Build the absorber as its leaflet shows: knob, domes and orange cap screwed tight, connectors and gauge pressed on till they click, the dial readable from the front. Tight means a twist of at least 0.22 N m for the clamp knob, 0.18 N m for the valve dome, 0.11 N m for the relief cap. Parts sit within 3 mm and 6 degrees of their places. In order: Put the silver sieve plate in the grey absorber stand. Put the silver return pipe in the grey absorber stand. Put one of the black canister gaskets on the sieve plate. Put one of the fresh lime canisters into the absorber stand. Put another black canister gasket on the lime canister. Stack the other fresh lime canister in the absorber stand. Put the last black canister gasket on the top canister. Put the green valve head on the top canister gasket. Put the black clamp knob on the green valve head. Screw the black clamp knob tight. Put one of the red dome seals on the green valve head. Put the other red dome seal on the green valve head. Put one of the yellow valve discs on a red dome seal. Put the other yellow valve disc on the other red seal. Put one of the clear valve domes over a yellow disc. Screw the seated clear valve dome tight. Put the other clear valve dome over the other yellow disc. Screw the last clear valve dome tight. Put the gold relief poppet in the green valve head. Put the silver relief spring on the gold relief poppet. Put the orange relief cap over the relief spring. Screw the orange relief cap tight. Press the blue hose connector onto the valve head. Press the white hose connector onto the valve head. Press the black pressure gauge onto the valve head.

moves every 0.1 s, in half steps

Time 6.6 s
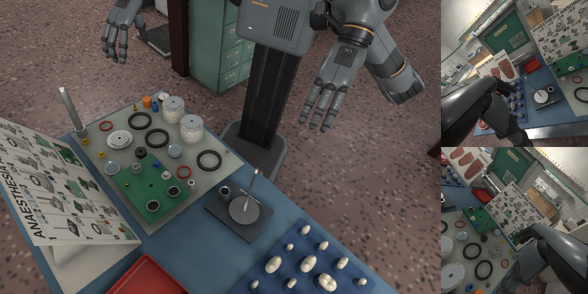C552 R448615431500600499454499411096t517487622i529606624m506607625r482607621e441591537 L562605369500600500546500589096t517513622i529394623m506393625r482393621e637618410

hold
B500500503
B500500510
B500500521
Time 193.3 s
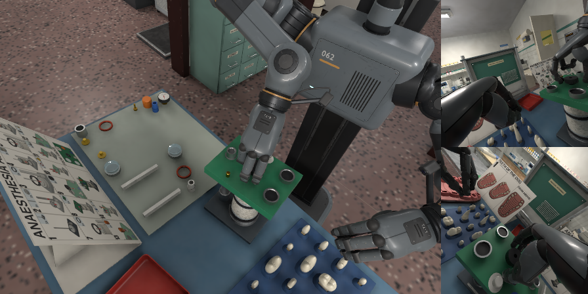C552 R530626341500600501462501408047t517515624i526578624m506579624r487540567e497564442 L566626303445582516578544546000t516462623i524451624m506450624r487449621e672656338

R499498503499402498500 Li500498500
R498498501497408499500 Li500498500
R497498499497412499500 Li500498500
R496498497499416498500e481544493 Li500498500
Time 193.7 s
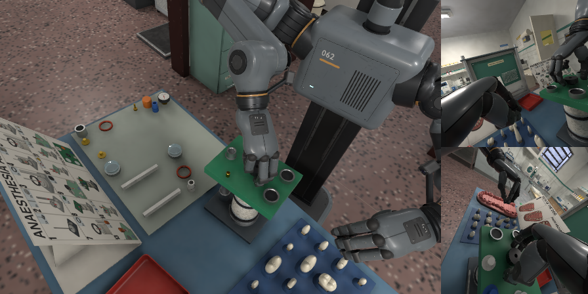C552 R530625341499600500528501404047t517515624i526578624m506579624r487540567e494568449 L566626303445582516577544546000t516462623i524451624m506450624r487449621e672656338

R497498499499412498500e474568473 Li500498500
R497500499499404498500 Li500498500
R497500499499400498500 Li500498500
R499498498501398497500 Li500498500
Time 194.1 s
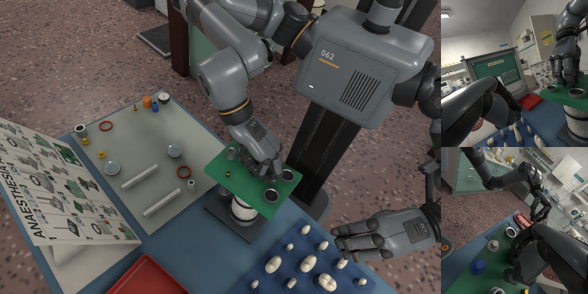C552 R529626341499600500579500439047t517515624i526578624m506579624r487540567e490581440 L566626303445582516578544546000t516462623i524451624m506450624r487449621e672656338

R501498497502394499500t500505500i500496500m500496500 Li500498500
R501500497500392500500m500495500e524528400 Li500498500
R500500500502410499500t500505500i500496500m500495500 Li500498500
R500498500502450499500t500504500i500496500m500495500 Li500498500
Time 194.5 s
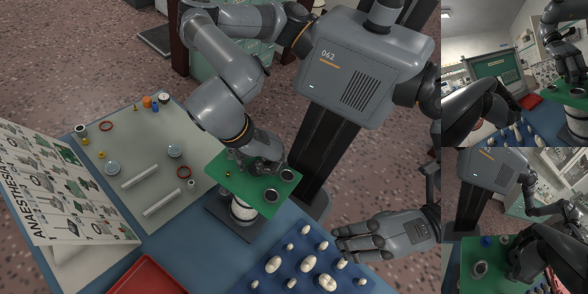C552 R530625341500600500599500513038t517520624i526574624m506574624r487540567e494587421 L566626303445582516577544546000t516462623i524451624m506450624r487449621e672655338

Rt500504500i500496500m500495500 Li500498500
Rt500504500i500496500m500495500 Li500498500
Rt500505500i500496500m500498500 Li500498500
R500500500t500505500i500496500m500501500 Li500498500
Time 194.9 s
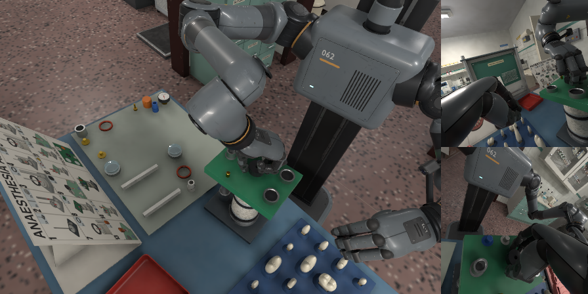C552 R530625341500600500599500516031t516524624i526570625m506571625r487540567e495588419 L566626303445582516578544546000t516462623i524451624m506450624r487449621e672656338

R500500500500504500500t500501499i500501500m500499499 Li500498500
R500500500500536500500t501505499i500499500m500496499r500500499 Li500498500
R501500502501578502500t501510497i500496499m500493498r500500497e476482571 Li500498500
R500500504500600500500 Li500498500
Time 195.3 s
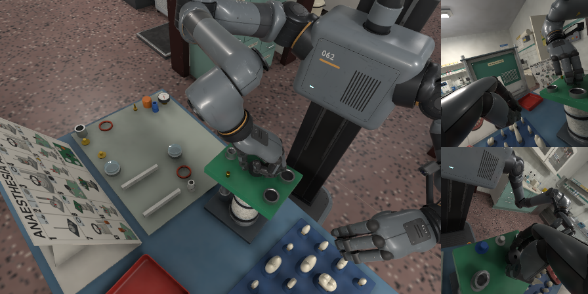C552 R530625341499600501599501487030t516524624i526571625m506571624r487540566e492586427 L566626303445582516578544546000t516462623i524451624m506450624r487449621e672656338

R500500504498606501500t501511498i500494499r500500497e483464596 Li500498500
R501500502500606500500t502511497i499493498m500493498r500500497 Li500498500
R501498502500604500500t502512498r500500497e506450573 Li500498500
R501500502497598499500r500500497 Li500498500
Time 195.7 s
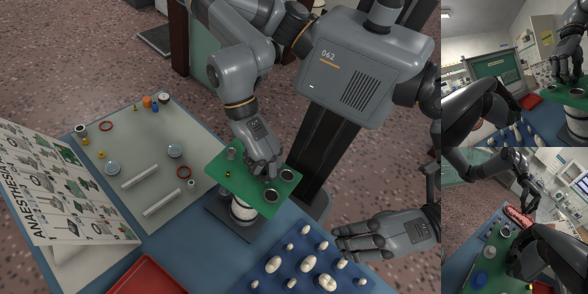C552 R530626341499600501561501421029t516525623i526571624m506571624r487540562e491578444 L566626303445582516577544546000t516462623i524451624m506450624r487449621e672656338

R501500502497592499500r500500497e514458540 Li500498500
R501498502500588500500 Li500498500
R501500502500592500500r500501498 Li500498500
R501500502498594501500 Li500498500
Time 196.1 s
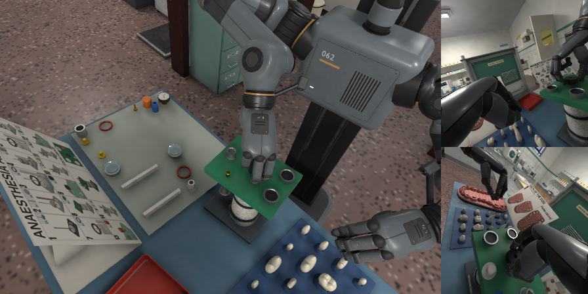C552 R530625341501600500488501401029t517526624i526571624m506571625r487541558e493571448 L566626303445582516578544546000t516462623i524451624m506450624r487449621e672656338

R500500500501600502500e515474451 Li500498500
R500500500501604502500t501511497m500492498r500501499 Li500498500
R498500501501606502500e532468418 Li500498500
R498500501501606502500 Li500498500
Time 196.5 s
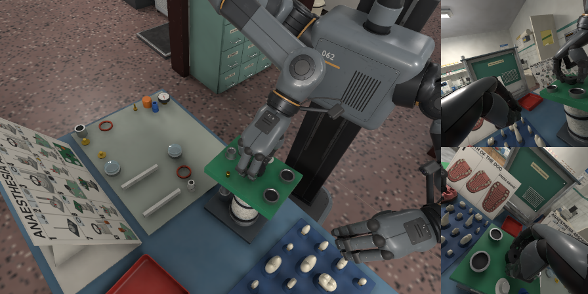C552 R530625340501600500422501438029t517525623i526571624m506570624r487542557e498565435 L566626303445582516577544546000t516462623i524451624m506450624r487449621e672656338

R498500501501606502500m500493498r500501499e555464410 Li500498500
R498500501501606502500t500509498i500495499m500495499 Li500498500
R496500502501606502500t500504500i500499500m500499500e562476420 Li500498500
R496500502503598501500t500501500i500501500m500501500r500499501e574462436 Li500498500
